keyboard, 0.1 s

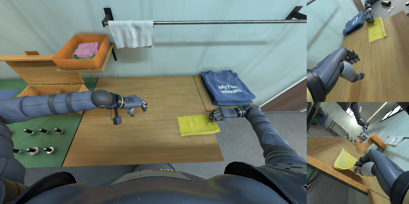R 382 612 288, -61 79 -2, -79 -61 -3, 0, tips 14 40 126, 21 53 126, 3 51 127, -13 47 122, -28 49 109. L -80 492 281, 9 100 5, -87 10 -48, 44, tips 15 -18 124, 21 -76 126, 4 -76 126, -13 -77 122, -28 -78 109. Base. Head -3 54. Camera 1454, 0 81 58, 100 0 0

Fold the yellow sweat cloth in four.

R> a4 r5 l3 L> x1
